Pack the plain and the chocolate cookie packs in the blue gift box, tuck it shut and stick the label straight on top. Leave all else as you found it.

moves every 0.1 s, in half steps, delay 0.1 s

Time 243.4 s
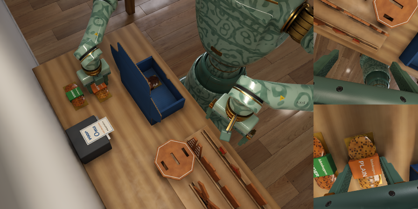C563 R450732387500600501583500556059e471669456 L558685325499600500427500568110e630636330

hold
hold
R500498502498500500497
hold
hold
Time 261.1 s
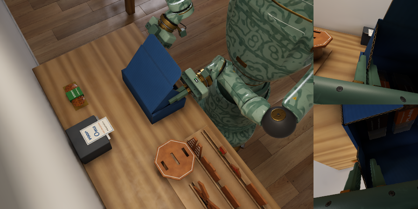C563 R494699404442573463552498414020e500655492 L518707359417519448447500585002e595674327

R530434546510484501500
R509426553520470501506
R491424554529456502500
R481426541533446502511
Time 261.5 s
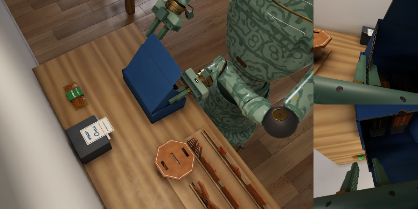C563 R501686413446575462561504421030e503648501 L518707359416519449448500586002e595673327

R478436505534442501500
R476446469535440503511
R476456439537438503500
R473460423539434505513
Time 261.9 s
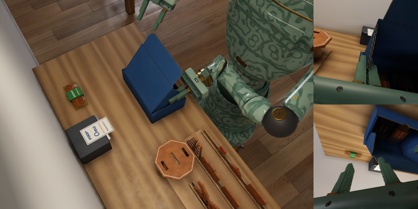C563 R497673415461584463587520456052e505642505 L518707359416520449448500586002e595673327

R477462416541432505500 L499504496499498496500
R485470417539434505503
R506490412537438503500
R530514409533444504500
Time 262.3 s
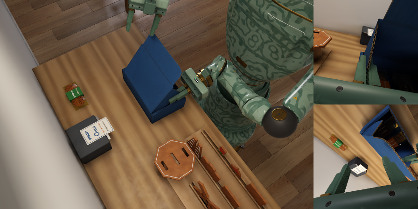C563 R492665399476594474596527509068e504630483 L518707359416520449448501586002e595673327

R547530415527454504500
R551538433521464503500
R549538461512476502500
R545534488506486501500
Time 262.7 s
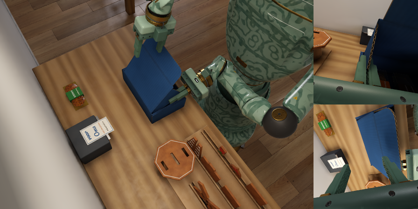C563 R500669381482598487586522546068e509626460 L518707359416520449448501586002e595673327

R540538511
R535544520502498498500
R524554517
R515564510503500496500
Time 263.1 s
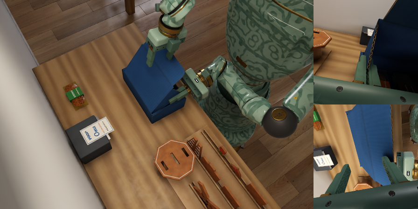C563 R509677381483598489583521553068e508629458 L518707359416519449448501586002e595674327

R500566502503500494500
R489564493505500493495
R483554490505502495500
R480544489503500496480
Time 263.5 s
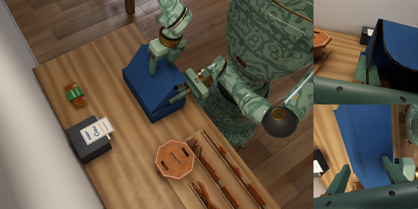C563 R510690381487599491583516553068e505636457 L518707359416519449448501586002e595673327

R485534490501500496500
R489526493501500496500
R492516497
hold
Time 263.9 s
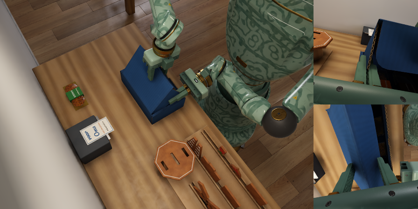C563 R507696380491599494584511554049e505640455 L518707359417519448447502585002e595673327

R496508501
hold
L500502502502500498512
hold
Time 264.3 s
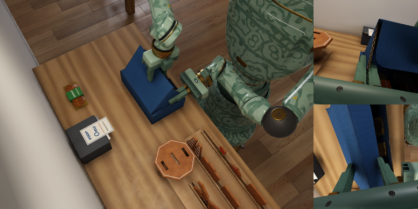C563 R507697379491599494584511554049e505640455 L518707359417519448447502585002e595673327

hold
hold
hold
L509496505
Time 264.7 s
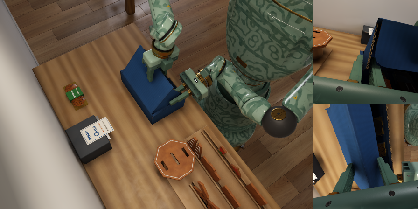C563 R507697379491599494584511554049e505640455 L518708359417520448448502585014e595674327

L520494511
L537490521
L550484524500500500508
L552478499
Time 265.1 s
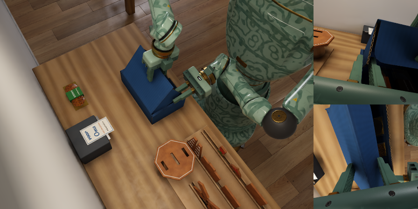C563 R507697379491599494584511554049e505640455 L522706362417521448448502585014e596676327

L550472467500500500515
R498504500500502502500 L548458439503500494500e561454441
R498506502499502504500 L546442419508498487510e574420434
R501512506493500511500 L533434419513498480500e579402441
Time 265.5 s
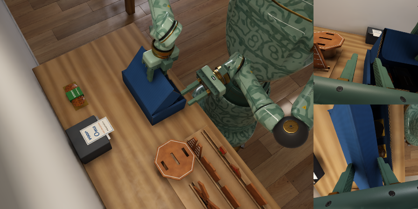C563 R507697379491599494584511553049e505641455 L533700356417523449448502585034e605675319

R503520510487500520500 L519432431517500474505e575402458
R508528513482502529500 L509444448515500478500e561424474
R512534515480502533500 L506460467510500485500
R514536512478500533500 L502480482505498491500
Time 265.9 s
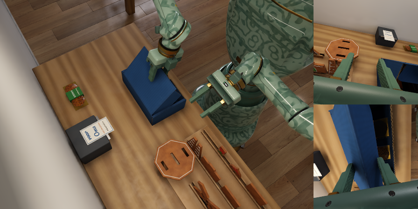C563 R508701380477596485581528551049e503642459 L538687342422541452448501586050e621656309

R512536511478500531500 L501492492
R512534511480500529500
R511532509485500522500 L500500502500500500500
R511522509502500500500 L500500502
